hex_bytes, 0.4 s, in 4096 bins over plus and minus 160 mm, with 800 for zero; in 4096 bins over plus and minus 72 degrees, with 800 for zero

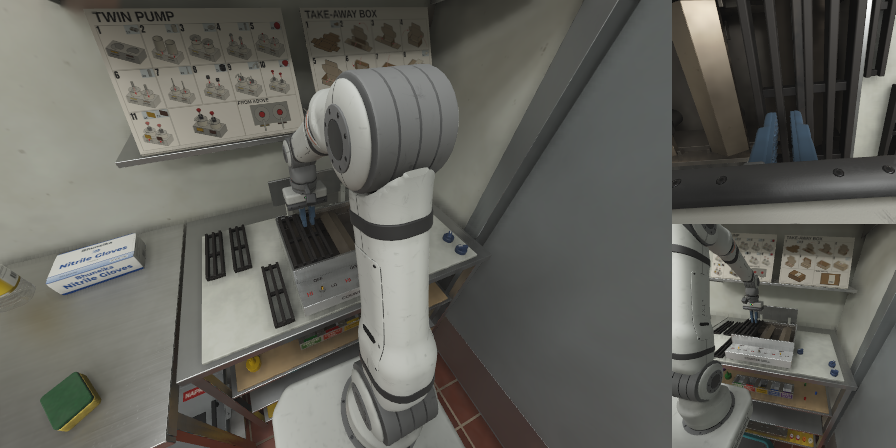R -84 476 521, 0 100 0, -92 0 -38, 13. Base. Camera 1542, 0 68 73, 100 0 0

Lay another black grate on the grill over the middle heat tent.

6AFB127CF7FE7CB800E28800800800
